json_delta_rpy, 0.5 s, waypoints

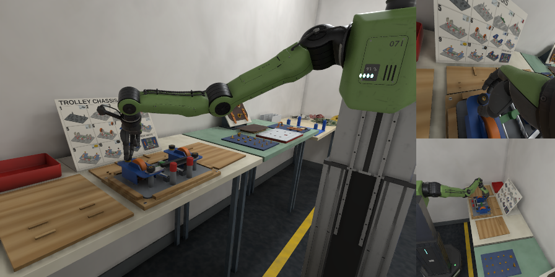R 462 -636 98, 10 4 -99, -58 -81 -9, 39, tips 14 20 124, 23 73 125, 6 73 125, -10 41 65. Base. Camera 827 104 383, -70 -66 -26, -70 71 6

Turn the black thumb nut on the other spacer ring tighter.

{"arm": {"position": {"x": -0.5, "y": 0.2, "z": 108.3}, "rotation": {"roll": -0.1, "pitch": 0.3, "yaw": -0.4}, "grip": 0.39, "thumb": {"thumb_x": 1.0, "thumb_y": 1.1, "thumb_z": 0.0}, "index": {"index_x": 0.1, "index_y": 0.2, "index_z": 0.0}, "ring": {"ring_x": 0.0, "ring_y": 0.0, "ring_z": 0.2}}, "base": {"forward": 0.1, "left": 0.0, "turn_left": 0.0}}
